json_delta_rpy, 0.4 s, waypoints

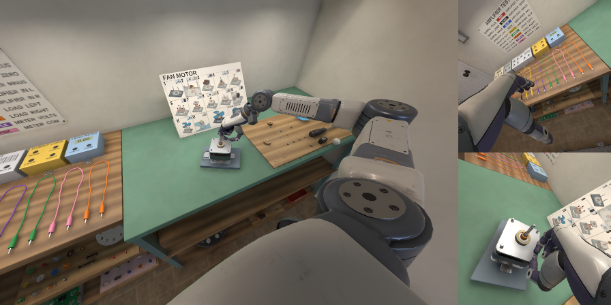R 513 -339 80, -2 10 -99, 78 63 5, 4, tips 17 33 106, 18 61 108, 7 44 72, -10 41 63, -22 40 57. L 380 400 304, 0 0 -100, -100 0 0, 96, tips 15 12 123, 21 -106 124, 4 -106 125, -13 -107 122, -28 -104 102. Base. Camera 114 -47 530, 55 -40 -73, -59 -81 0

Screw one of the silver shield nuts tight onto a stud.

{"right": {"position": {"x": 1.3, "y": 1.0, "z": 0.4}, "rotation": {"roll": 0.2, "pitch": -2.7, "yaw": 23.8}, "grip": 0.05, "thumb": {"thumb_x": -0.1, "thumb_y": -0.1, "thumb_z": 0.3}, "index": {"index_x": 0.1, "index_y": -0.4, "index_z": -0.1}, "middle": {"middle_x": 0.0, "middle_y": -0.6, "middle_z": 2.0}, "ring": {"ring_x": 0.0, "ring_y": -0.1, "ring_z": 2.4}, "little": {"little_x": 0.4, "little_y": -0.3, "little_z": 1.4}}, "left": {"position": {"x": 0.3, "y": 0.2, "z": -0.1}}, "base": {"forward": 0.0, "left": -0.1, "turn_left": 0.0}}
